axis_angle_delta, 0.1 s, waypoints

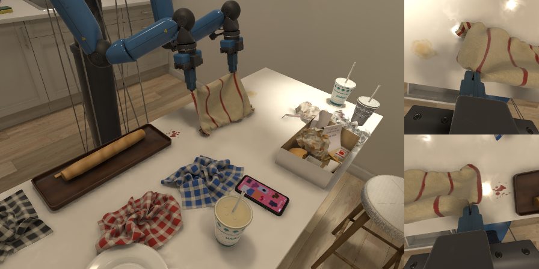R 462 72 1093, 25 0 -97, -1 -100 0, 2. L 463 322 1093, 25 0 -97, -1 -100 0, 2. Base. Camera 1045 -562 1560, -49 61 -63, 73 68 9

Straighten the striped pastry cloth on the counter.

right position: 0.7 -0.2 0.8; rotation: -0.09 -0.99 -0.07 1.3; gripper: 0.0
left position: 0.8 0.0 0.8; rotation: 0.12 -0.99 -0.03 1.0; gripper: 0.0
base: 0.0 0.0 0.0
